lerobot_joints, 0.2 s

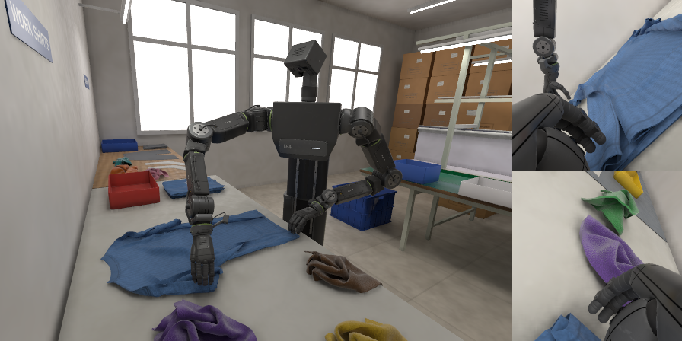R joints 79 33 -122 71 81 -14 17, 601 -170 43, 0 0 -100, 83 56 0, 34, tips 12 16 104, 18 63 105, 3 63 105, -11 63 102, -23 65 92. L joints -35 32 -49 122 -52 -22 50, 192 3 25, 32 -27 -91, -69 59 -42, 33, tips 13 -16 104, 18 -62 106, 3 -62 105, -10 -63 103, -23 -64 92. Torso joints 812. Base. Camera 1142 157 514, -92 -32 -24, -34 94 3
{"right_j1.pos": 78.8, "right_j2.pos": 32.8, "right_j3.pos": -122.4, "right_j4.pos": 70.6, "right_j5.pos": 80.8, "right_j6.pos": -14.0, "right_j7.pos": 16.5, "right_grip.pos": 43, "right_thumb_x.pos": 12.2, "right_thumb_y.pos": 15.9, "right_thumb_z.pos": 104.3, "right_index_x.pos": 17.9, "right_index_y.pos": 62.8, "right_index_z.pos": 105.3, "right_middle_x.pos": 3.0, "right_middle_y.pos": 62.7, "right_middle_z.pos": 105.1, "right_ring_x.pos": -10.7, "right_ring_y.pos": 63.1, "right_ring_z.pos": 102.2, "right_little_x.pos": -23.0, "right_little_y.pos": 64.7, "right_little_z.pos": 91.8, "left_j1.pos": -34.7, "left_j2.pos": 32.1, "left_j3.pos": -48.8, "left_j4.pos": 122.2, "left_j5.pos": -52.4, "left_j6.pos": -21.8, "left_j7.pos": 50.0, "left_grip.pos": 41, "left_thumb_x.pos": 12.9, "left_thumb_y.pos": -16.2, "left_thumb_z.pos": 104.4, "left_index_x.pos": 17.6, "left_index_y.pos": -61.8, "left_index_z.pos": 105.7, "left_middle_x.pos": 3.1, "left_middle_y.pos": -62.1, "left_middle_z.pos": 105.3, "left_ring_x.pos": -10.5, "left_ring_y.pos": -62.5, "left_ring_z.pos": 102.6, "left_little_x.pos": -23.0, "left_little_y.pos": -63.9, "left_little_z.pos": 91.5, "t1.pos": 811.6, "forward.pos": 0.0, "left.pos": 0.0, "turn_left.pos": 0.0}

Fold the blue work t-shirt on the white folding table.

{"right_j1.pos": 75.3, "right_j2.pos": 31.8, "right_j3.pos": -119.5, "right_j4.pos": 67.5, "right_j5.pos": 81.6, "right_j6.pos": -14.0, "right_j7.pos": 13.3, "right_grip.pos": 42, "right_thumb_x.pos": 12.4, "right_thumb_y.pos": 15.6, "right_thumb_z.pos": 104.4, "right_index_x.pos": 17.8, "right_index_y.pos": 62.9, "right_index_z.pos": 105.3, "right_middle_x.pos": 3.0, "right_middle_y.pos": 62.8, "right_middle_z.pos": 105.1, "right_ring_x.pos": -10.6, "right_ring_y.pos": 63.1, "right_ring_z.pos": 102.2, "right_little_x.pos": -23.5, "right_little_y.pos": 64.9, "right_little_z.pos": 91.8, "left_j1.pos": -32.1, "left_j2.pos": 31.2, "left_j3.pos": -50.6, "left_j4.pos": 121.5, "left_j5.pos": -50.1, "left_j6.pos": -23.4, "left_j7.pos": 48.4, "left_grip.pos": 41, "left_thumb_x.pos": 12.8, "left_thumb_y.pos": -15.6, "left_thumb_z.pos": 104.4, "left_index_x.pos": 17.6, "left_index_y.pos": -61.8, "left_index_z.pos": 105.7, "left_middle_x.pos": 3.1, "left_middle_y.pos": -62.0, "left_middle_z.pos": 105.3, "left_ring_x.pos": -10.5, "left_ring_y.pos": -63.3, "left_ring_z.pos": 102.6, "left_little_x.pos": -22.9, "left_little_y.pos": -64.6, "left_little_z.pos": 91.6, "t1.pos": 812.4, "forward.pos": 0.1, "left.pos": -0.1, "turn_left.pos": 0.0}
